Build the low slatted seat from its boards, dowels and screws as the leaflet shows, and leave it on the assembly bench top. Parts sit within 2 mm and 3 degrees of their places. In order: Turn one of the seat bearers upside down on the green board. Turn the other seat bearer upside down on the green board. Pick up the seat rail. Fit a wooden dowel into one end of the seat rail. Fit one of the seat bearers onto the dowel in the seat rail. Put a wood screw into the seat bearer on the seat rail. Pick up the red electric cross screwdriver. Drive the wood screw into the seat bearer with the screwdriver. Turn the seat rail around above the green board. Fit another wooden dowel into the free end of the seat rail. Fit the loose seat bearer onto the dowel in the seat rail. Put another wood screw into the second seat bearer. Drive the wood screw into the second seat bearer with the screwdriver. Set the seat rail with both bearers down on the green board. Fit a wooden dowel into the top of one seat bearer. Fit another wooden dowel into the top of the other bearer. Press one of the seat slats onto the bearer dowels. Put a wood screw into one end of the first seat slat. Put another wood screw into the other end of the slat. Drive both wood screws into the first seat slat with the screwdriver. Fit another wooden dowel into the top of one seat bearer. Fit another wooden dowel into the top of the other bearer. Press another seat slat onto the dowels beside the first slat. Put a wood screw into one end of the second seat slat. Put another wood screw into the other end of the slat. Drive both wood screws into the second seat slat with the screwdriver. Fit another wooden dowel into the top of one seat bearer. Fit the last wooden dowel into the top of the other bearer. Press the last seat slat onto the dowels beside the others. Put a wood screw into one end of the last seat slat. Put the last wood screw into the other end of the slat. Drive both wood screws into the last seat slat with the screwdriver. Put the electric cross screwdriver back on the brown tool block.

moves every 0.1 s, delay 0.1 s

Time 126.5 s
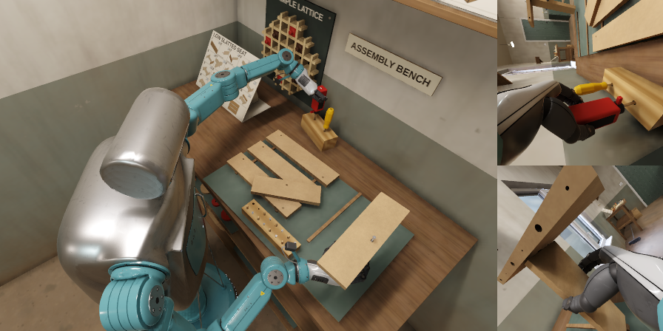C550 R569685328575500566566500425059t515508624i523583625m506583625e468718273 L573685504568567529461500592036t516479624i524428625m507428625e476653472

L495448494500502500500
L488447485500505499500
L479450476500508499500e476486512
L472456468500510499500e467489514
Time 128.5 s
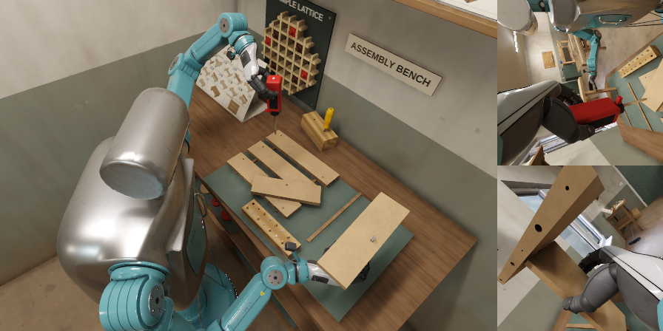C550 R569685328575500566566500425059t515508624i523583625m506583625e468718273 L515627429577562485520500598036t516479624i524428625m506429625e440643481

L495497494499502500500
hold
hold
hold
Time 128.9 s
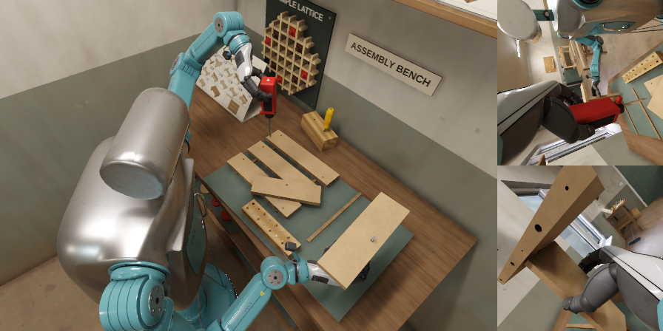C550 R569685328575500566566500425059t515508624i523583625m506583625e468718273 L512625425577561482523500597036t516479624i524428625m506429625e440643481

B500498503
B501492511
B502483522
B503474533
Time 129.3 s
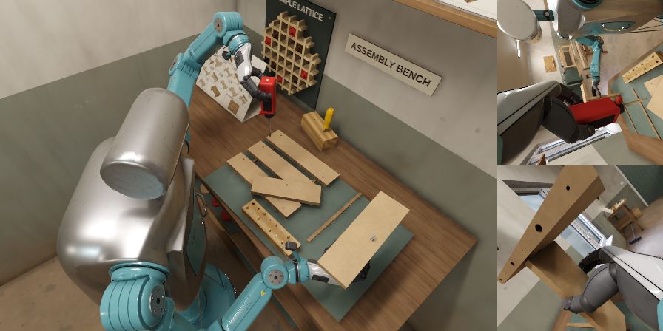C550 R569685329575500567567500425059t515508624i523583625m506583625e469718272 L511625425577561482522500598036t516479624i524428625m506429625e439643480

B504467544
B505460553
B506454561
B507449568
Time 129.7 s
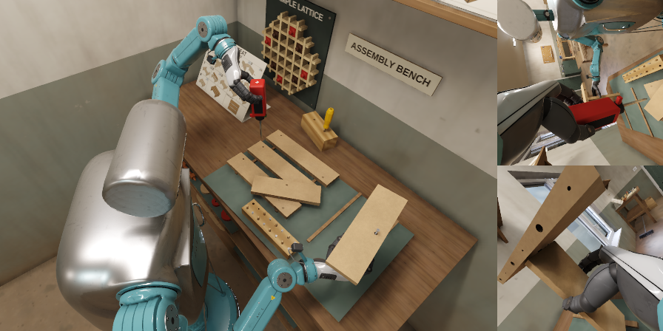C550 R572685333566500575575500434059t515508624i523583625m506583625e480718265 L503625422579561492510500600036t516479624i524428625m506429625e424643467

B508446573
B508444576
B509443577
L500499500 B509443577
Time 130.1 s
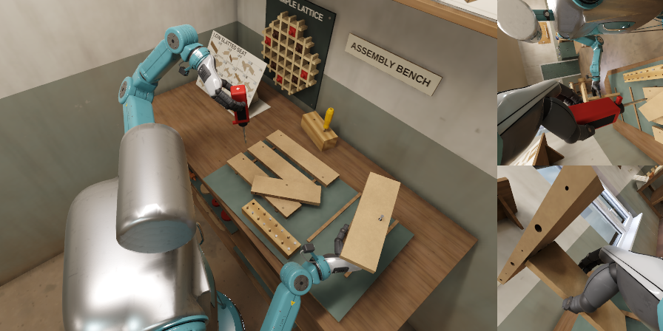C550 R577685342548500588588500452059t515508624i523583625m506583625e501718255 L489625413578561510488500599036t516479624i524428625m506429625e402643441

B508444576
B508447572
B507451566
B506456558
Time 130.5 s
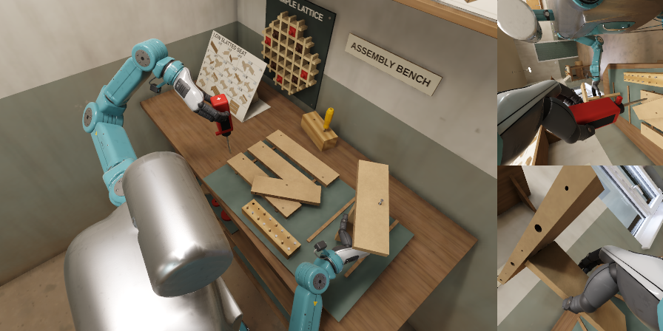C550 R579685352526500596596500474059t515508624i523583625m506583625e525718251 L478625402574561527465500594036t516479624i524428625m506429625e387643409

B505463550
B504470541
B502478530
B501486519
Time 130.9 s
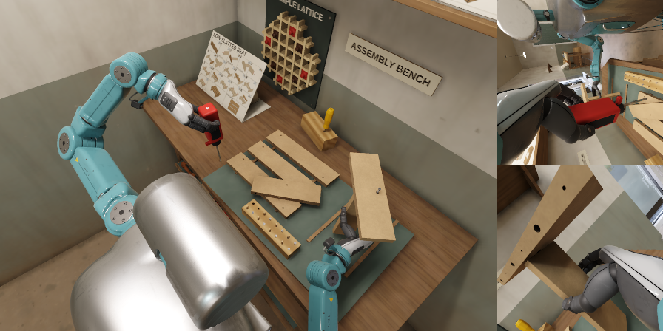C550 R579685360511500599599500489059t515508624i523583625m506583625e542718251 L472625393569561539451500587036t516479624i524428625m506429625e380643385

hold
hold
hold
hold
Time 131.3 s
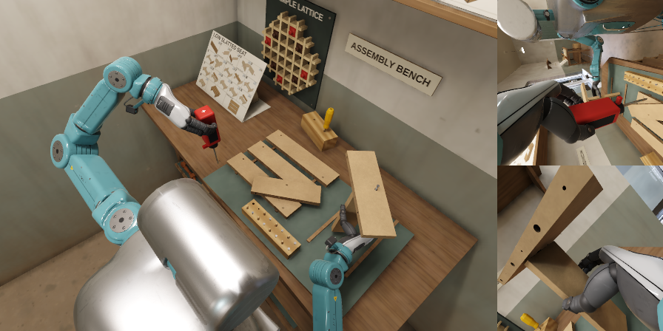C550 R579685361508500600600500492059t515508624i523583625m506583625e546718251 L470625391568561541448500586036t516479624i524428625m506429625e379643380

hold
R499508495 L513495497
R497517492 L527491495499501501500
R498519493 L541487492
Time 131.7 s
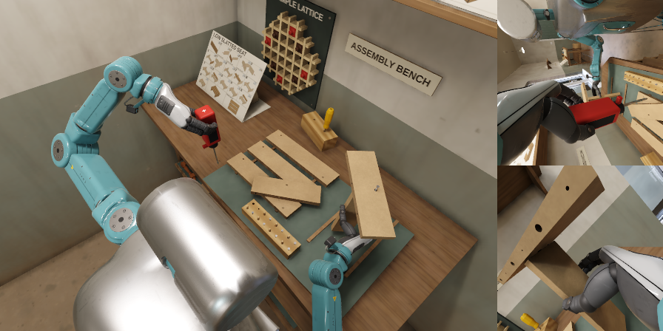C550 R578686361508500600600500492059t515508624i523583625m506583625e545719251 L472624391568561541448500586036t516479624i524428625m506429625e381642382

R500513497 L548485490499501501500
R500507501t506541491i500480497m499480495 L552483489499502501500
R500502505 L554482488499502501500e555477521
R500501506 L556482488499501501500e554477515
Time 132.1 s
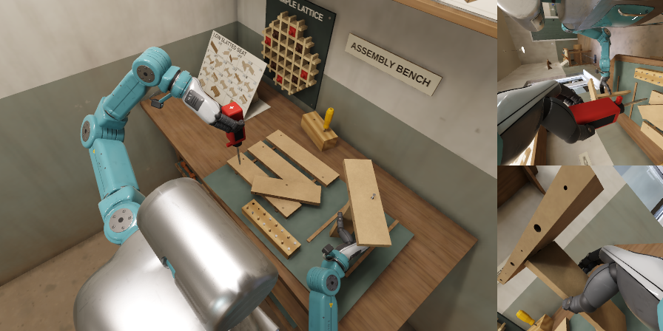C550 R578692359508500600600500492059t515508624i524583625m506583625e541720247 L491619387567564538450501587036t516479624i524428625m506429625e400636394

R500500507 L557482488499501501500e554476509
R499500507 L557483488499501501500
R499500506 L557483488499501500500
R499501503 L556483487499501500500
